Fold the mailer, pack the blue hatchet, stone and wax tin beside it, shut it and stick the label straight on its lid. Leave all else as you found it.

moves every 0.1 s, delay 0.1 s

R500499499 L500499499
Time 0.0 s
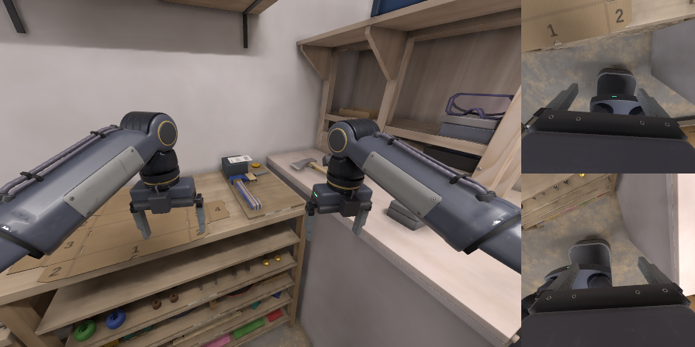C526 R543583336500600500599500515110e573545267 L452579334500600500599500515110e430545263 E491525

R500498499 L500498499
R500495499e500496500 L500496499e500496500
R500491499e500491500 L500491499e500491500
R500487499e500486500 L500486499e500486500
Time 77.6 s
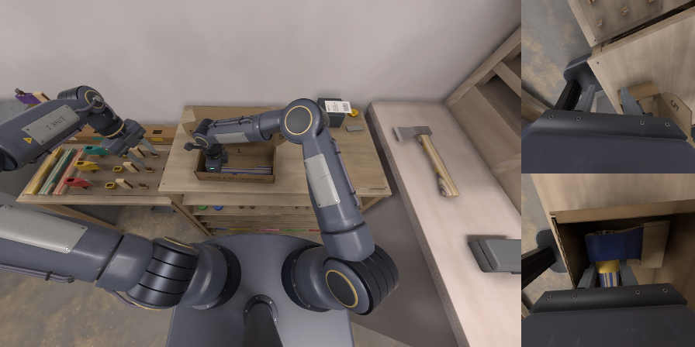C560 R459672350500600499504501600039e526580327 L404638344524597495546493588047e387560271 E501560

hold
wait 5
R502499499
hold
hold
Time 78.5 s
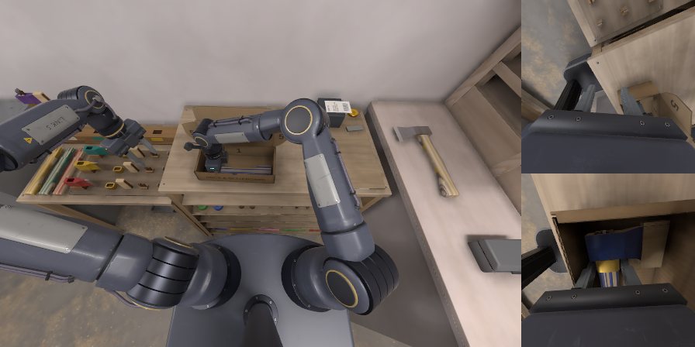C560 R459672350500600500504500600046e526579327 L404638344524597495546493588047e387560271 E501560

hold
R501493499
R501484499e505495499
R501470498e507488496
R504461496e509482494
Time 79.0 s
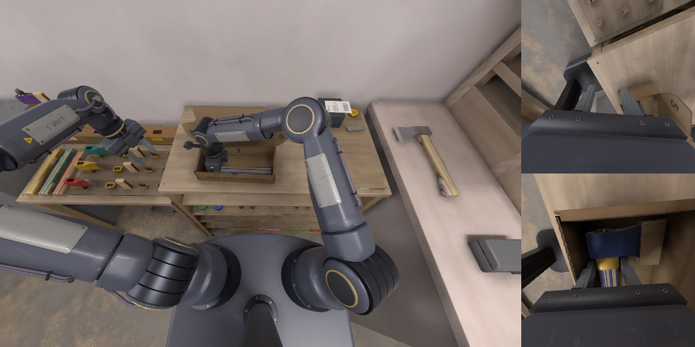C560 R460669350500600500504500600046e527578327 L404638344524597495546493588047e387560271 E501560

R512457490500501501500e517474491
R524462484500503501540e528470490
R540475484501507502500e541469489
R551486487502512505500e551471488
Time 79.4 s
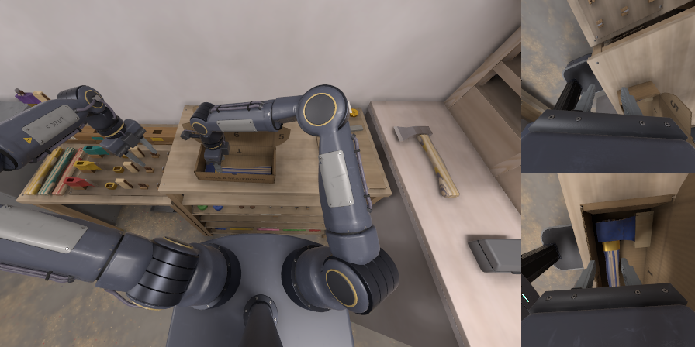C560 R464653347499600500506500600046e535568323 L404638344524597495546493588047e387560271 E501560

R558494492502517507500
R562496495502520508500
R562497497502520508500
R564497499502521508500
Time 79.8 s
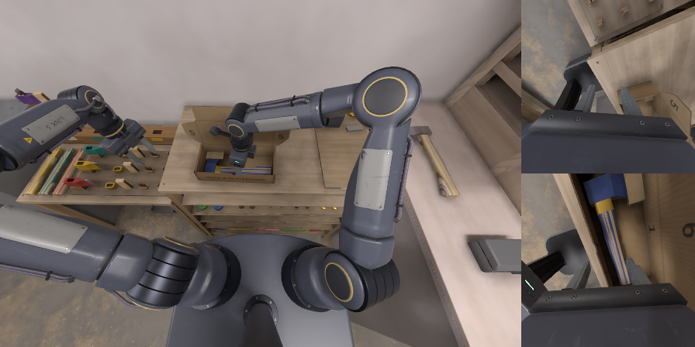C560 R486649344491599504527498596073e558556316 L404638344524597495546493588047e386560271 E501560

R562498503502521508500
R563498509504522507500
R560497514505522507500
R561497518506524507500e530491467
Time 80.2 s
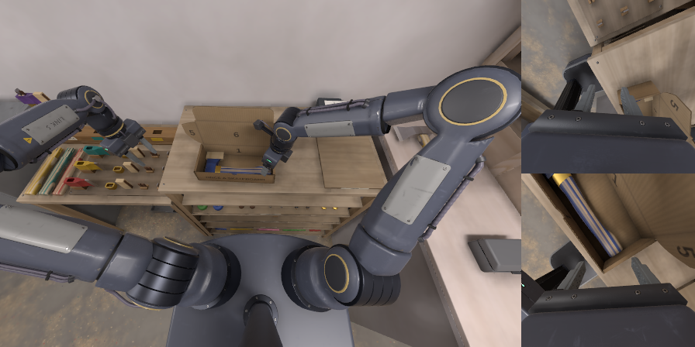C560 R512649345482598513555499583086e577548302 L403638344524597495546493588047e386560271 E501560

R562497521507524506500e526494470
R561497522507523506500e519496474
R558498525506520505500
R559500529506518504500
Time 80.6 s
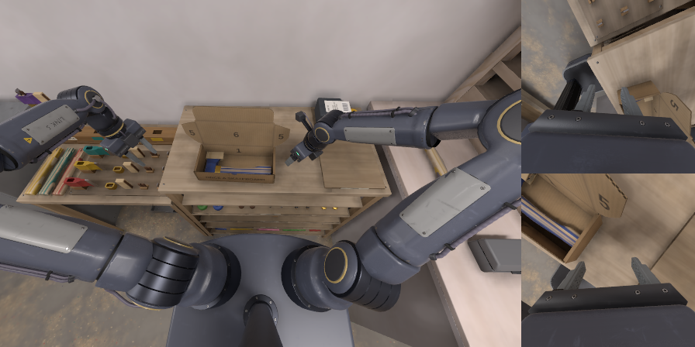C560 R537648354480594528580499560086e588544289 L403638344524597495546493588047e386560271 E501560

R555502533505513503500
R554503536504510502500
R552503537503509501500
R552503538504509500500
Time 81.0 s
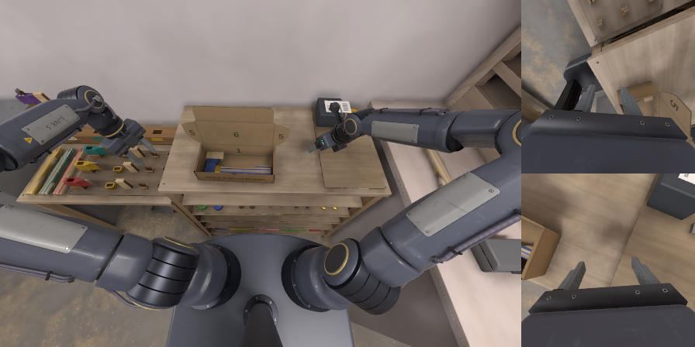C560 R558648366481591538590500544086e595548287 L403638344524597495546493588047e386560271 E501560

R552503538504509500500
R552503538504509501500
R552503538504509501500
R552503538504509501500e517529516
